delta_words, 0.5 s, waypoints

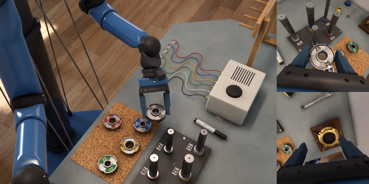R -227 905 260, 5 100 -5, -67 0 -74, 94. L 54 945 625, 10 69 -72, -99 0 -13, 70. Base. Camera 1093, -1 80 60, 100 1 0

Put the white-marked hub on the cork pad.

R right 0 L left 178 down 71 near 32 cw 19 close 10 B500500500
